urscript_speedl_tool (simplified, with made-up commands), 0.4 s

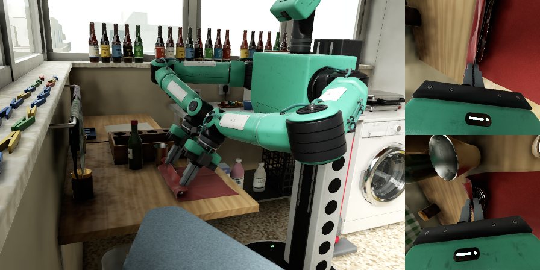R -101 401 1026, -49 85 -16, 81 52 28, 6. L -40 404 867, -49 86 -17, 81 52 28, 2. Camera 450, 1 28 96, 100 -3 0

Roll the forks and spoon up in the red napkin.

right: speedl(in_tool([0.002, 0.044, -0.011, 0.15, 0.00, 0.00]), a=5)
right: rq_move(243)
left: speedl(in_tool([0.001, 0.044, -0.008, 0.14, 0.00, 0.00]), a=5)
left: rq_move(248)
